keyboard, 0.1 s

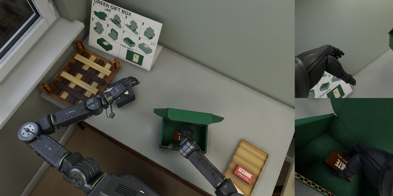R 185 1297 311, 0 100 0, 14 0 99, 48, tips 13 6 105, 18 67 105, 3 67 105, -11 67 102, -23 63 92. L -68 1108 499, 69 62 38, -44 77 -46, 80, tips 12 7 104, 18 -85 105, 3 -86 106, -10 -86 102, -23 -85 87. Base. Camera 1316, 0 93 38, 100 0 0

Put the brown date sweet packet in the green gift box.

R> thumb -1 -1 0 index 0 2 0 middle 0 2 0 ring 0 2 0
